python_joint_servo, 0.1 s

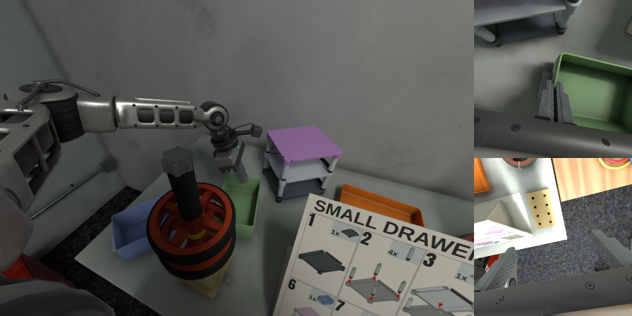R joints 26 113 -13 99 113 -100 3, 300 -501 319, 0 0 -100, 0 -100 0, 110. L joints 86 50 -100 94 -80 59 -38, 485 177 80, 8 -37 -93, -98 -21 0, 2. Torso joints 363. Base. Head 24 40. Camera 118 35 486, 70 31 -64, 41 -91 0
right.servo_j([0.457, 1.980, -0.235, 1.727, 1.979, -1.750, 0.052])
right.gripper.move(0.110)
left.servo_j([1.503, 0.869, -1.748, 1.641, -1.389, 1.034, -0.671])
left.gripper.move(0.002)
torso.move(0.363)
base.move(0.000, 0.000, 0.000)
head.move(0.418, 0.698)

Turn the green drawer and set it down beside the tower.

left.servo_j([1.543, 0.948, -1.804, 1.723, -1.482, 0.960, -0.377])
left.gripper.move(0.000)
